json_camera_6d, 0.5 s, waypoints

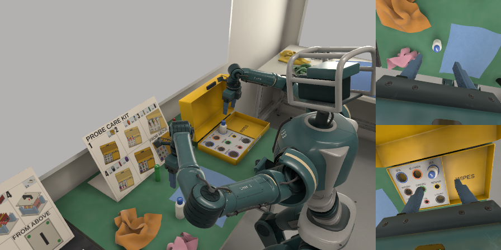R 209 -83 1528, -6 80 60, 57 -47 68, 71. L -28 190 1075, -2 83 56, 59 -44 67, 70. Base. Camera 1753, 0 -83 -56
{"right": {"position": [0.209, -0.083, 1.528], "rotation": [-0.818, -0.386, 0.426, 0.571, -0.466, 0.675], "gripper": 0.071}, "left": {"position": [-0.028, 0.190, 1.075], "rotation": [-0.804, -0.344, 0.484, 0.594, -0.442, 0.672], "gripper": 0.070}, "base": [0.000, 0.000, 0.000]}

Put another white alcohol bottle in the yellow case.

{"right": {"position": [0.264, -0.185, 1.490], "rotation": [-0.792, -0.529, 0.305, 0.573, -0.469, 0.673], "gripper": 0.098}, "left": {"position": [-0.028, 0.190, 1.075], "rotation": [-0.804, -0.344, 0.484, 0.594, -0.442, 0.672], "gripper": 0.070}, "base": [0.000, 0.000, 0.000]}
